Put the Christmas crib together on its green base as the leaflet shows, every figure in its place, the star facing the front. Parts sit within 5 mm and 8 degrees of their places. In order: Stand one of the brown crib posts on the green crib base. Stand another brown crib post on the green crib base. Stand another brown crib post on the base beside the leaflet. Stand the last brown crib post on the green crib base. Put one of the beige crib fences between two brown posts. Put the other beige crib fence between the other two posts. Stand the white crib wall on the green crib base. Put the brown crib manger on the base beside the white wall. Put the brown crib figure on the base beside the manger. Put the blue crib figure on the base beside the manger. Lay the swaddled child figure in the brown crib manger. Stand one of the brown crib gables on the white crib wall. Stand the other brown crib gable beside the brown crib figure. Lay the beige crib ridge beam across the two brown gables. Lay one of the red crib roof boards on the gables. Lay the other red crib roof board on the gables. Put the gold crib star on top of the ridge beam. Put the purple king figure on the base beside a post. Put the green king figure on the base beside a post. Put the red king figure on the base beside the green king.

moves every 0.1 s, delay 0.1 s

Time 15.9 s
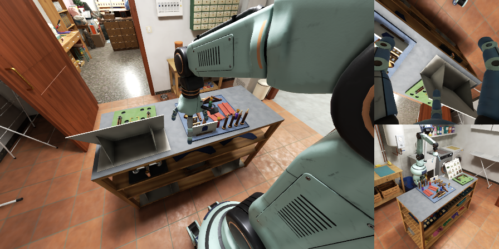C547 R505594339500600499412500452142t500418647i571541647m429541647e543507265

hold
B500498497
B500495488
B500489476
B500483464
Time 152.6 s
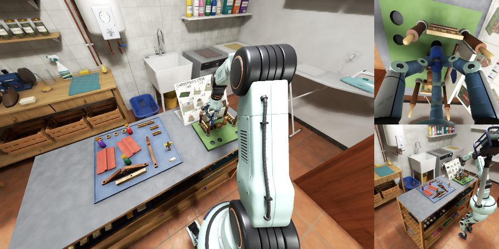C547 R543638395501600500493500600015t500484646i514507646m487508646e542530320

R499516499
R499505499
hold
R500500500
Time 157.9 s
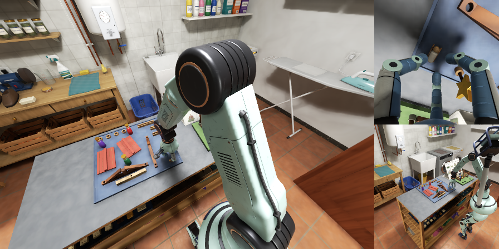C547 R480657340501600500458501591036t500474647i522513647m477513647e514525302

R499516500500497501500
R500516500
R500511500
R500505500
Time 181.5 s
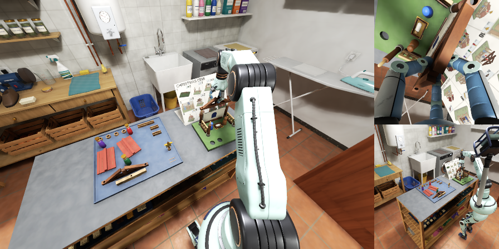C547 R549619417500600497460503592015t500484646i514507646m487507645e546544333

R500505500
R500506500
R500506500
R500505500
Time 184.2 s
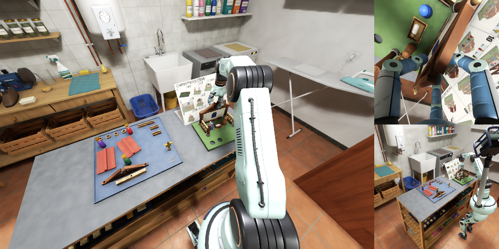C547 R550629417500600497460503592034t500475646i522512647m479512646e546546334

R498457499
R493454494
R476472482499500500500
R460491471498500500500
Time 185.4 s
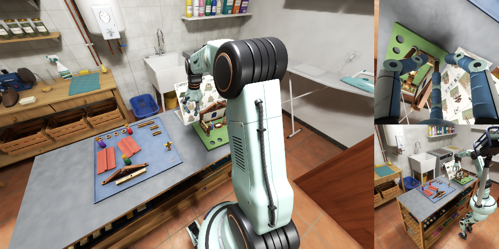C547 R509618385502600493459507591034t500475646i522512647m479512647e530525311

R453513465499499500500
R453514465
R453514465498500500500
R452513464498500500500
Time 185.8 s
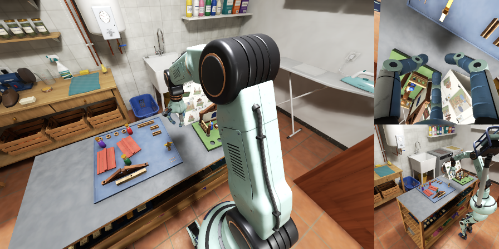C547 R490623371503600492458508590034t500475646i522512647m479512647e522524306

R453513464498499500500
R453513464
R452514464
R453513465498500501500
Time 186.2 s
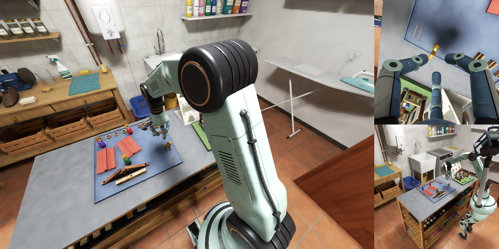C547 R467630353504599490457511590034t500475646i522512647m479512647e513525302

R454513465498499500500
R453513465498499500500
R453514464
R453514465
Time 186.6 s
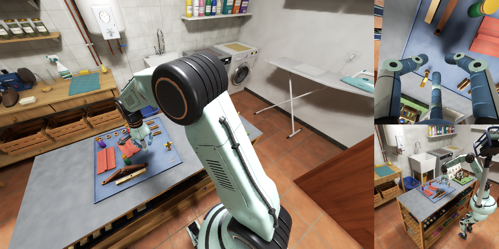C547 R446636338505599488457513589034t500475646i522512647m479512647e502529299

R454513465499499501500
R459512469498499501500
R468509476
R478506484499500500500
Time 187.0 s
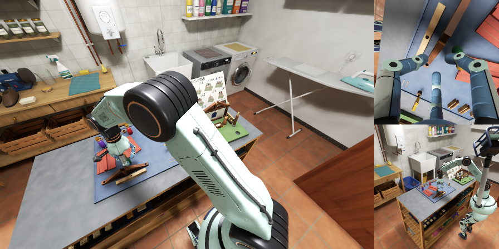C547 R427642322505599487456514589034t500475646i522512647m479512647e490536296

R489503492
hold
hold
hold
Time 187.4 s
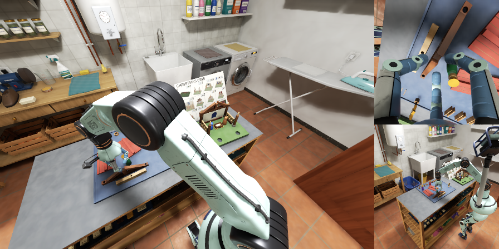C547 R421644318506599486456515589034t500475646i522512647m479512647e486540294

hold
R500509501
R501519502501499501500
R501525501
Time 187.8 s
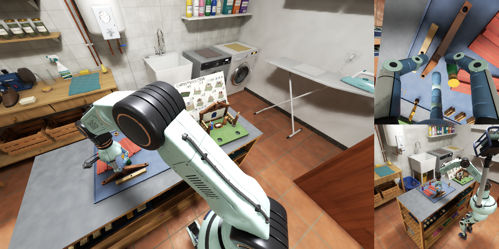C547 R421645318505599486456515589034t500475646i522512647m479512647e486540295

R500526500500500500500
R500523500
R500518500
R500509500
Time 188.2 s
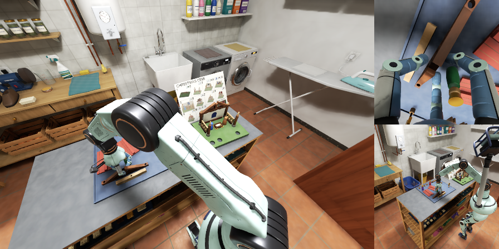C547 R421656318505599486455514588034t500475646i522512647m479512647e483545297

R500503500
hold
hold
Rt500511500i489494500m510494500
hold
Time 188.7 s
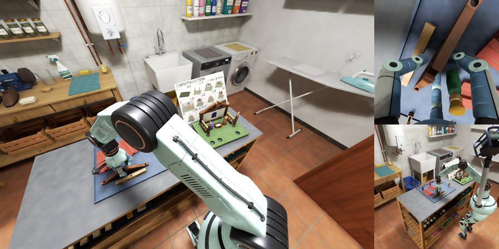C547 R421658318505599487455514588034t500475646i522512647m479512647e482546297

Rt500504500i497499499m502499499
Rt500504498i493496496m507496496
Rt500510494i486492491m514492492
Rt500515493i481489489m519489490
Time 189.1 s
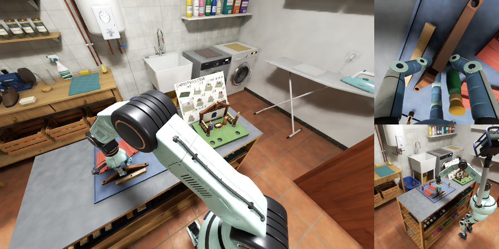C547 R421658318505599487455514588018t500483646i515509646m485508646e482546297

R500496500t500511494i485491491m515492492
R500489500t500509496i488493494m512494494
R500482500
R500479500
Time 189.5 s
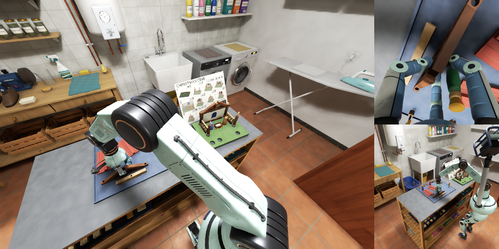C547 R421656318505599487455514588015t500484646i514508646m487507646e483545297

R500483500t500510495i485492492m513493493
R500492500t500512494i484491490m515492491
R500498500t500513493i482490489m517491490
hold
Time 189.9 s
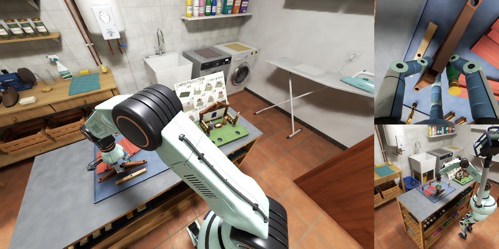C547 R421649318505599487455514588016t500484646i514508646m487507646e485542295

hold
R504488501
R512476503
R530478507
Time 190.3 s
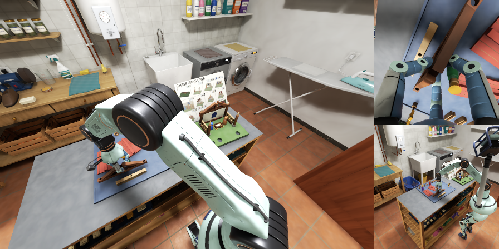C547 R422647318505599487455514588015t500484645i514507646m487507646e486540295

R547485511500501500500
R556488513
R559488514
R559489514
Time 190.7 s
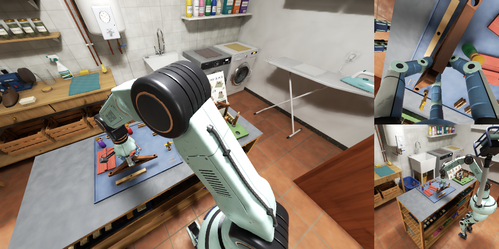C547 R439640323504599487456514589015t500484645i514508646m487507646e499529294

R559489514501501499500
R560489515
R559489514
R559489515
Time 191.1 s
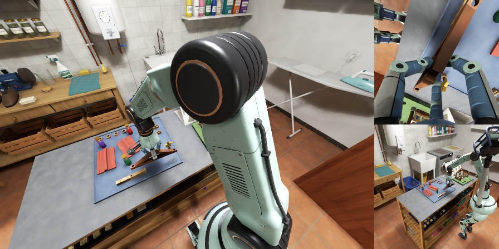C547 R465635329503599487457513589015t500484645i514508646m487507646e515519292

R557488516500501499500
R556488520
R556489523
R555489527501500499500
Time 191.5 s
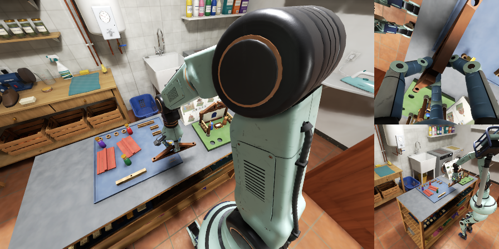C547 R487630335503599487458513590015t500484645i514508646m487507646e528514289

R552489532
R550488536501501499500
R548489538
R546489539
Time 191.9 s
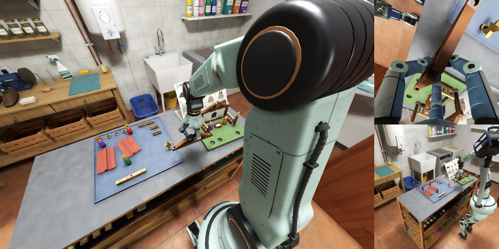C547 R513625349502599488459512590015t500484645i514508646m487507646e534513290

R545489541
R545490542501501499500
R545490541
R545489541
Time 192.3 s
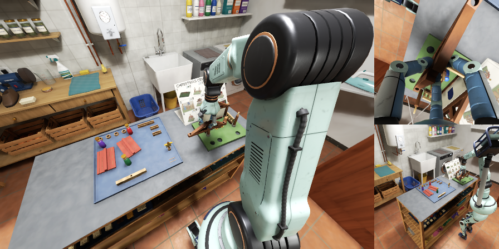C547 R530621364502599488459512590015t500484645i514508646m487507646e539516298

R545489540
R545490540501501499500
R540493536
R528503526
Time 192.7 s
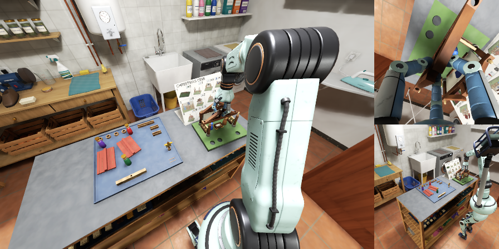C547 R552615384502599489460511591015t500484645i514508646m487507646e545523310

R516513515
R506511506
R502504502501500500500i483490490m517490490
R500500500
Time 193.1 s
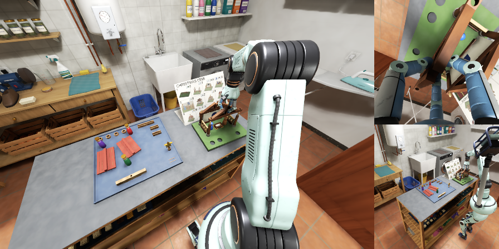C547 R560618392502599489460511591015t500484645i514508646m487507646e549528317

hold
R500500500
R500502500501500500500
R500505499
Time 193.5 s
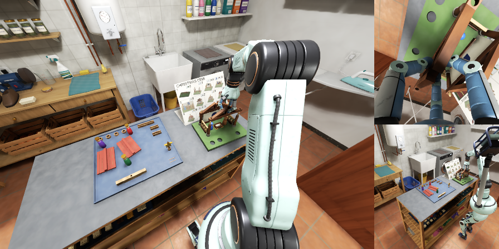C547 R560618392502599489460510591015t500484645i514507646m487507646e549528317

R500506499501500499500
R500505500
R500505500
R500506500
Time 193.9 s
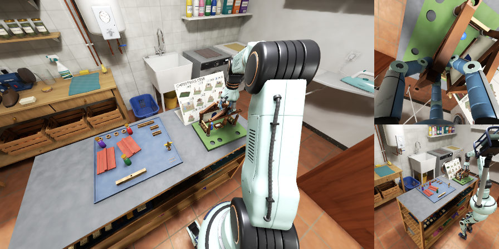C547 R561621392503600491461510591015t500484645i514507646m487507646e548528317

R500506500
R500506500
R500505500
R500505500
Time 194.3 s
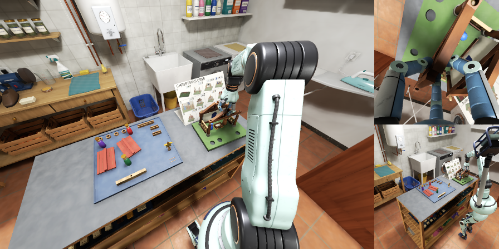C547 R561623392503600491461510591015t500484645i514507646m487507646e549528318

R500506500
R500506500
R500505500
R500505500
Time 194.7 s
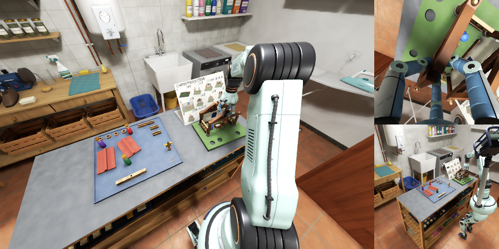C547 R561625392503600491461510591015t500484645i514507646m487507646e549529319

R500505500
R500505500
R500505500
hold
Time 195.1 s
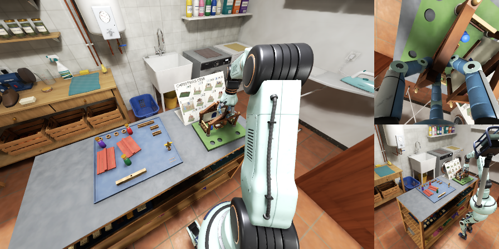C547 R561628392503600491461510591015t500484645i514507646m487507646e549529319

hold
R500501500t500512494i485491491m515492491
Rt500506498i493496497m507496497
Rt500499500i501500500m499500500
Rt500497500i502501500m498501500
Rt500496500i504502500m496502500
Rt500490500i509506500m490506500
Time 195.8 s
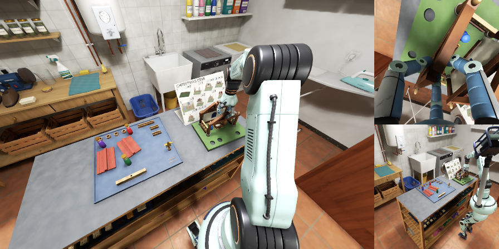C547 R561629392503600491461510591019t500482646i516508646m485508646e549530320

hold
Rt500494501
Rm498502501
R500491500
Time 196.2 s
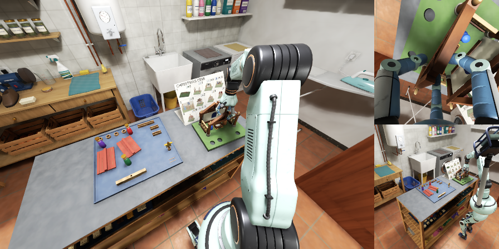C547 R561629392503600491461510591039t500473646i524513646m476513646e549530320

R500478500
R498462499
R496450497
R481462489500500501500
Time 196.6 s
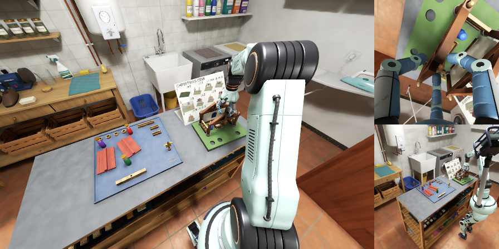C547 R560620392503600491461509591040t500472647i524514646m476514647e548527316

R462489477
R449507470500499500500
R448515470501499500500
R448518469501499501500
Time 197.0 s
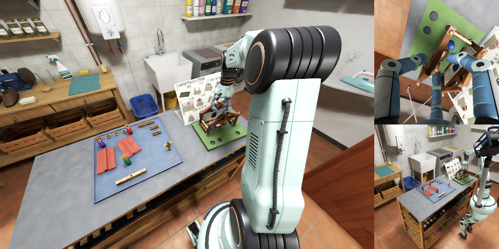C547 R546612383503600492460509591040t500472647i525514646m476514647e543520307

R449518469
R448518469501499501500
R449519470
R449518469501499502500
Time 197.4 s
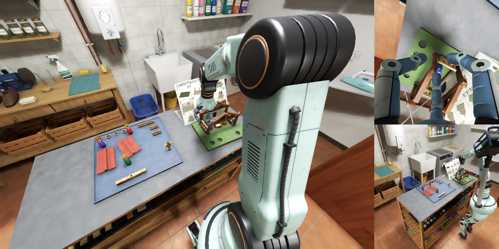C547 R526619371503600493459507591040t500472647i525514646m476514647e536517298

R448519469
R448518469500499501500
R448519469500499501500
R448519470501499501500
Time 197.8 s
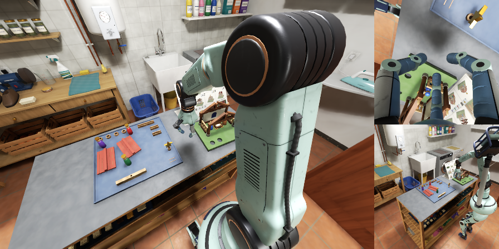C547 R501628356502600495457506590040t500472647i525514646m476514647e529516294

R448518470501499502500
R447519469
R448519469500499501500
R448519469501498501500
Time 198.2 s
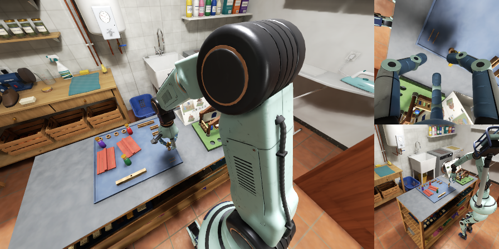C547 R478636342502600497456504590040t500472647i525514646m476514647e521518294

R448518470
R447519470501499502500
R448519470
R449518470
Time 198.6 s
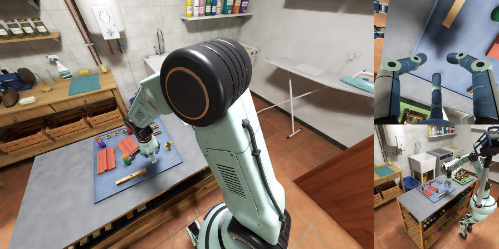C547 R456644328502600498454502589040t500472647i525514646m476514647e507523293

R450518471501499501500
R457516476
R467512482500499502500
R481507490
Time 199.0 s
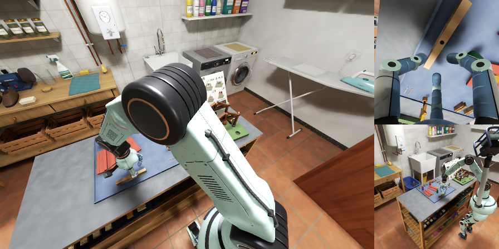C547 R435652316501600500454501589040t500472647i525514646m476514647e494531291

R494502497500500501500
hold
R500500500
hold
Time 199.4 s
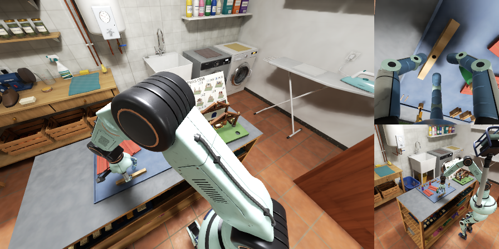C547 R430653313500600500453500588040t500472647i525514646m476514647e490533290

R500507501
R501515501
R501519501
R500519500
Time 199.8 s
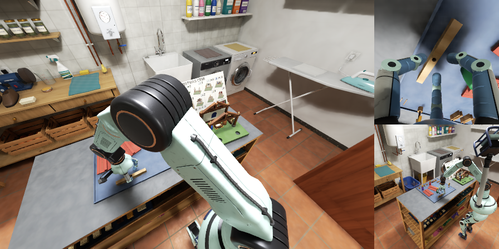C547 R430658314500600500453500588040t500472647i525514646m476514647e489535291

R500512500
hold
R500500500
hold
Rt500503500i499499501m503498500
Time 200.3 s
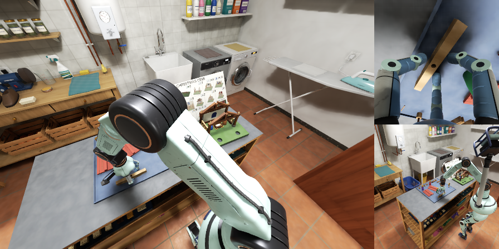C547 R430662314500600500453500588040t500472647i525514646m476514647e487537292

Rt500512500i491495501m511494500
Rt500512500i490494500m511494500
Rt500506500i489494500m505497500
Rt500500499i494497499m501499499
